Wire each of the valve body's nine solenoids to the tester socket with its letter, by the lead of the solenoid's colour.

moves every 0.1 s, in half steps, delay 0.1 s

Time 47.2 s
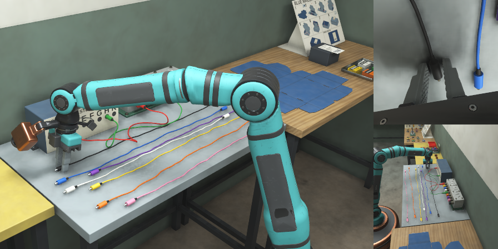C529 R409717552488599488571500430013

hold
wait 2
R503476502500508500500
R505454503500518500500
R507432507501532503500
R511424512501540503500
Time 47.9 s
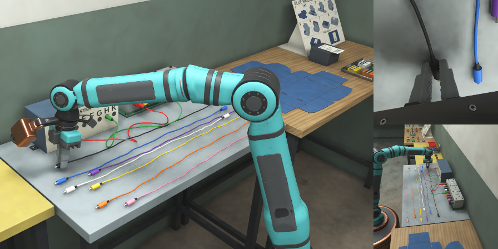C529 R409713553488599488567499426012

R518426521500546500500
R523432531500546500500
R531444544500548500500
R537458553500548500500
R542472560500548500500
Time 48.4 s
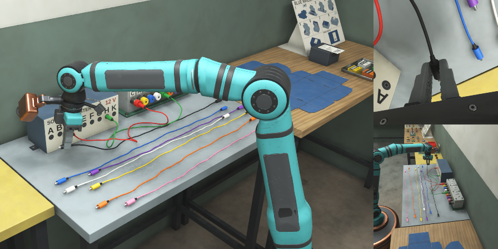C529 R413699558484598493539500408012

R544480564501548498500
R545488567503548499500
R545492567503548499500
R545494567502548501500
R546494565500548500500
